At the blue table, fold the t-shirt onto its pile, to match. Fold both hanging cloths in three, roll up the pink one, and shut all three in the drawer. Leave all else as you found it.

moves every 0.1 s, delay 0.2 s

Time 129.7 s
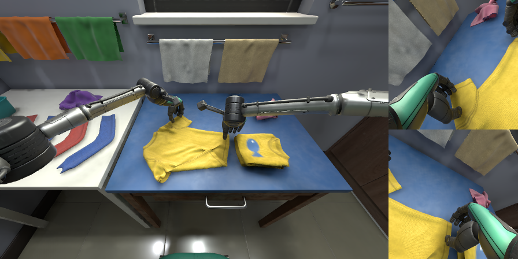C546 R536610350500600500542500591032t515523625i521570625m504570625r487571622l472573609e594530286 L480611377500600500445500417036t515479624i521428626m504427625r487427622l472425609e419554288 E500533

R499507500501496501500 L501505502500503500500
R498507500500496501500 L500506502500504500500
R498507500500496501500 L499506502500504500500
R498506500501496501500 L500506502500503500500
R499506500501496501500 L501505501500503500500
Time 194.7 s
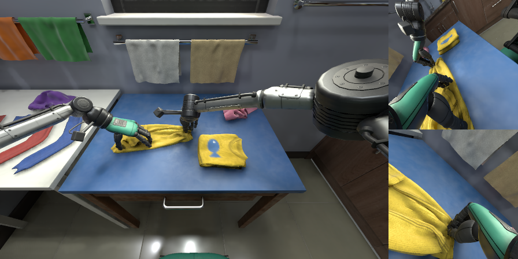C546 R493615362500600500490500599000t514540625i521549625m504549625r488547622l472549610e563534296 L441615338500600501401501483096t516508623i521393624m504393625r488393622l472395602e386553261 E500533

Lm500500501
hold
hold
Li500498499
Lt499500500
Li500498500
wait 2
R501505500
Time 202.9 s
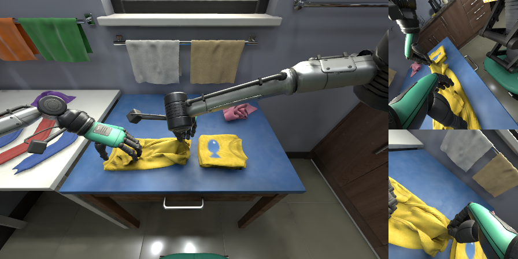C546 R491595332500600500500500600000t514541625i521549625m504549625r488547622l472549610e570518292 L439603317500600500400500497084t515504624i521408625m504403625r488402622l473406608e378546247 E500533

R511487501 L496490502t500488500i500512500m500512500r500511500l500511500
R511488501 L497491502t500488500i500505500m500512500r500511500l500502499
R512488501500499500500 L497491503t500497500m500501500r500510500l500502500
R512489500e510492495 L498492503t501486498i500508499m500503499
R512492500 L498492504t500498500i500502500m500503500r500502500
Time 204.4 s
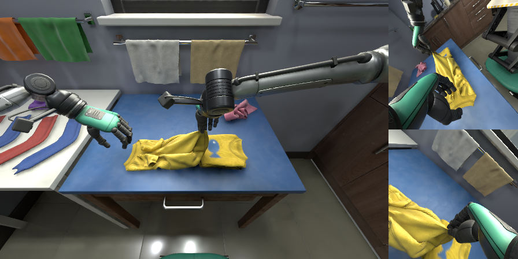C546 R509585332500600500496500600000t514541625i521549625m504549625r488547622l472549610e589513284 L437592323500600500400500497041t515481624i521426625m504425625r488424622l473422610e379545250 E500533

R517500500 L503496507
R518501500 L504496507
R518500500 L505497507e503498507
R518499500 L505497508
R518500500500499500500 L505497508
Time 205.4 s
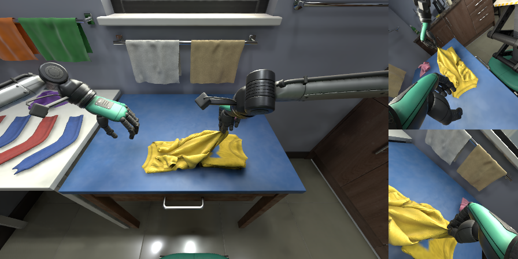C546 R527585332500600500494500600000t514541625i521549625m504549625r488547622l472549610e604516274 L441589331500600500400500497041t515481624i521426625m504425625r488424622l473422610e382546258 E500533

R516500500 L506499508
R509500500
hold
R500500499500499499500
hold
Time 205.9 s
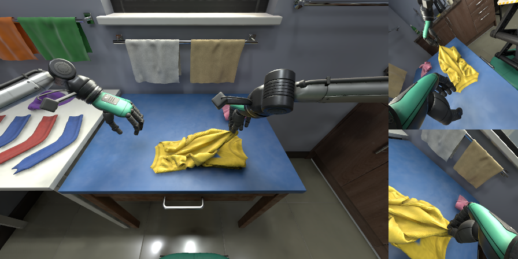C546 R535585332500600500494500600000t514541625i521549625m504549625r488547622l472549610e610517269 L444589334500600500400500497041t515481624i521426625m504425625r488424622l473422610e385546262 E500533

hold
R500499500
hold
hold
R498495500
R497490499
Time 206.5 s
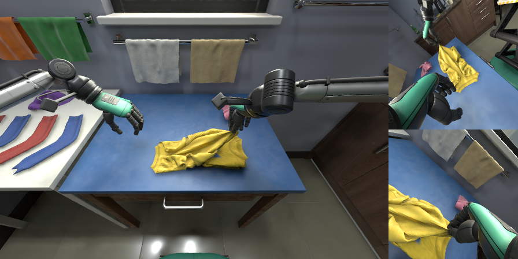C546 R535585332501600500493500600000t514541625i521549625m504549625r488547622l472549610e610517269 L444589334500600500400500497041t515481624i521426625m504425625r488424622l473422610e385546262 E500533

R496487499
R496487499
R495487499
R494487499
R494487499
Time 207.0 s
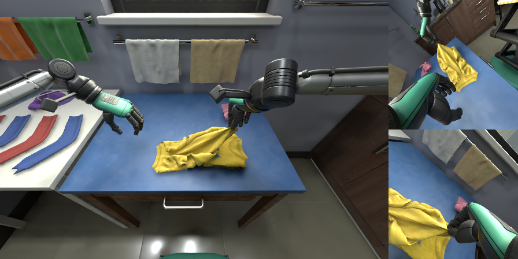C546 R533580332501600500493500600000t514541625i521549625m504549625r488547622l472549610e610515269 L444589334500600500400500497041t515481624i521426625m504425625r488424622l473422610e385546262 E500533

R493488499
R493487499e495490501
R492487499
R492487499
R491488499
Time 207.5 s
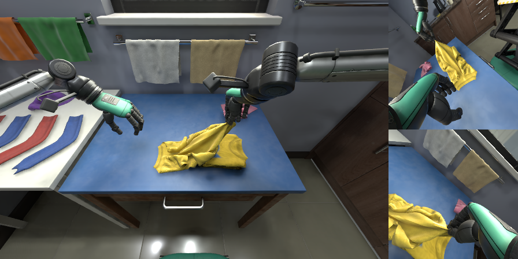C546 R530574332501600500493500600000t514541625i521549625m504549625r488547622l472549610e608512270 L444589334500600500400500497041t515481624i521426625m504425625r488424622l473422610e385547262 E500533

R490487500
R489487499
R488487498 L500499500
R488487498
R487487499
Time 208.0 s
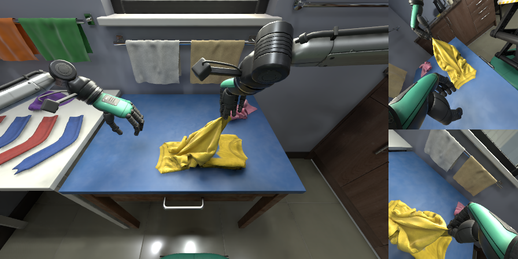C546 R525568331501600500493500600000t514541625i521549625m504549625r488547622l472549610e604509271 L444589334500600500400500497041t515481624i521426625m504425625r488424622l473422610e385547262 E500533

R487488499
R491493499500500501500
hold
hold
hold
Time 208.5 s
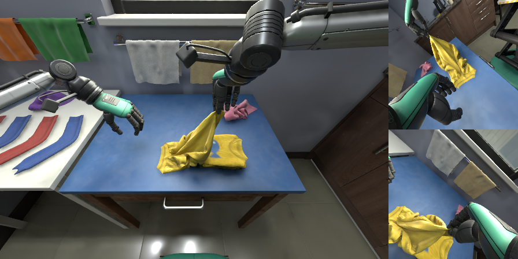C546 R519563331500600500493500600000t514541625i521549625m504549625r488547622l472549610e600506274 L444589334500600500400500497041t515481624i521426625m504425625r488424622l473422610e385547262 E500533

hold
hold
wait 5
R505502499 L505501498500494500500t500506500i500494500m500494500r500495500l500495500
R510506499 L510502497500487500500t500511500i500488500m500489500r500489500l500489500
R513508499 L512503496500484500500t500516500i500484500m500485500r500485500l500489499
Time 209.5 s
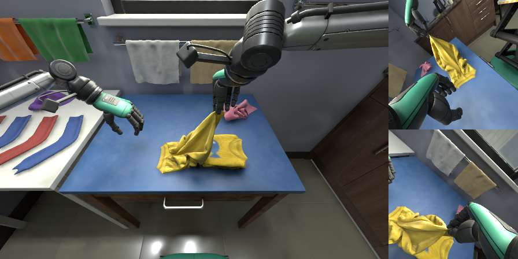C546 R519563331500600500493500600000t514541625i521549625m504549625r488547622l472549610e600506274 L444589334500600500400500497042t515482624i521425625m504425625r488424622l473422610e385547262 E500533

R513508499e508504494 L512503496500484500500t500517500i500484500m500483500r500483500l500489497
R512509499e508504494 L512504496500484500500t500516500i500489501m500485500r500485499l500491496
R512510500e508504494 L512504496500484500500t500510500i500493501
R512510500 L511503497501484500500i500495500l500493497
R512510499 L510503497501485500500r500499500l499494497
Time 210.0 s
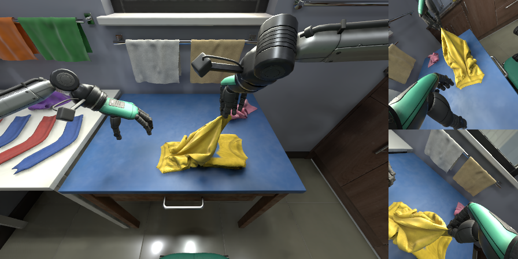C546 R525567330500600500493500600000t514541625i521549625m504549625r488547622l472549610e604508271 L450591333500600499404500472085t515503625i521404626m504403625r488402622l473408608e383546258 E500533

R512510499 L510503497500485500500l499494497
R511511500 L510503497500485500500
R511511500 L510503498500485500500
R510511499 L509503498501486500500
R511511499 L509503498501486500500e500497500
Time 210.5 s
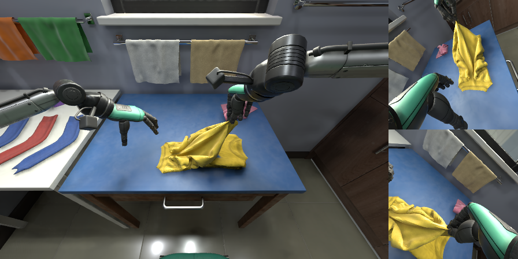C546 R531573330500600500493500600000t514541625i521549625m504549625r488547622l472549610e609512268 L455593331500600500416500445093t515508624i521399626m504399625r488398621l473401605e381546255 E500533

R511512500 L508503498500486500500
R510513500 L508503499500486500500
R509513500 L508504499500487500500
R510513500 L508503499500487500500
R510513500 L508503499500487500500
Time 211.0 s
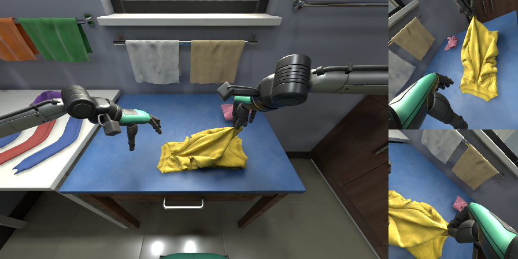C546 R536579330500600500493500600000t514541625i521549625m504549625r488547622l472549610e612516266 L460595331500600500433500426093t515508624i521399626m504399625r488398621l473401605e381545255 E500533

R510514499 L507503499500487500500
R509514499 L507503498500487500500
R509515500e503505497 L506503499500487500500
R509516500e503504497 L506503499501488501500
R509516500 L506503499501488501500
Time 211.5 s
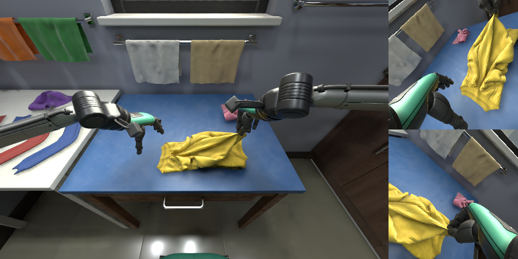C546 R541586330500600500493500600000t514541625i521549625m504549625r488547622l472549610e615520263 L463596330501600500451500413093t515508624i521399626m504399625r488398621l473401605e382547258 E500533

R509516499 L506503499500488500500
R508516500 L506503499500488500500
R508517500 L506503500500489500500
R508518500 L505504500500489500500
R508516500 L504504500500490500500
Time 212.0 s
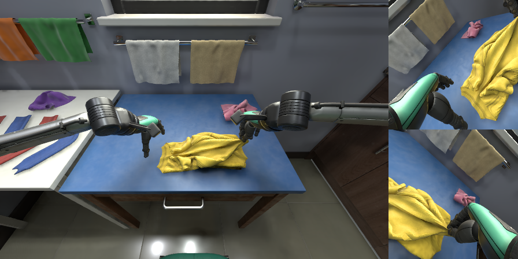C546 R545595330500600500493500600000t514541625i521549625m504549625r488547622l472549610e617523262 L466598330500600500471501404093t515508624i521399626m504399625r488398621l472401605e385549261 E500533

R505510500 L502502499500493501500
hold
L500499500
hold
hold
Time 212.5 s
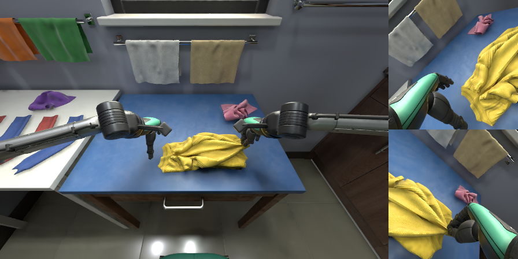C546 R548600330500600500493500600000t514541625i521549625m504549625r488547622l472549610e618526261 L468599330500600500482500402093t515508624i521399626m504399625r488398621l472401605e388551265 E500533

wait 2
Rt505533483i498481491m501493496r499502500l499503500
Rt503512494i500500499m500506499r499508500l497511501
R501499500t501487500i500518501m500518501r499524501l498521501
Rt501477500i500523500m499522501r500525500l500521500
Rt501473501i499521499m500516500l502514499
Rt500485500m500510499r501508499l501508499
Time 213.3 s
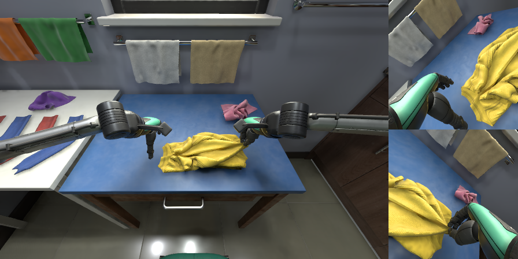C546 R548600330500600500493500600008t515538624i521559626m504561625r486563623l470564611e618526261 L468599330500600500482500402093t515508624i521399626m504399625r488398621l472401605e388551265 E500533

Rt500496500i500504500l502506499
Rm500502500
Rl501502500
hold
hold
hold
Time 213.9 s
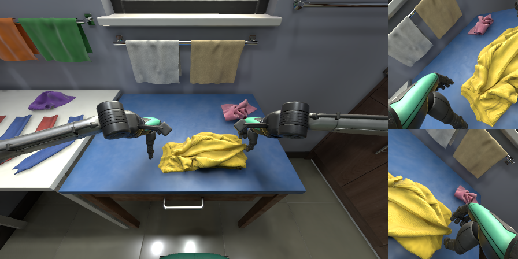C546 R548600330500600500493500600042t515518624i521576626m504575625r488576622l473578609e618526261 L468599330500600500482500402093t515508624i521399626m504399625r488398621l472401605e388551265 E500533

R501499499
hold
R501498500
R501498500
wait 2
R500500500
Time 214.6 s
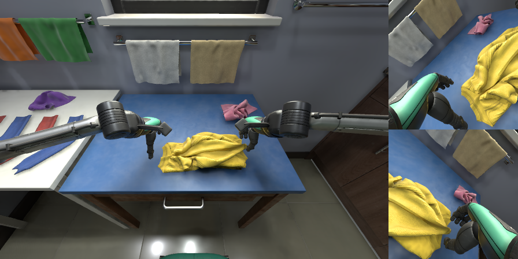C546 R549600330500600500493500600042t515518624i521575626m504575625r488576622l473578609e619526260 L468599330500600500482500402093t515508624i521399626m504399625r488398621l472401605e388551265 E500533

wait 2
R502495500500498499500
R503490501500495499500
R505485501500493500500
R506484501500492500500
R507482502500491500500
R506481502500491500500
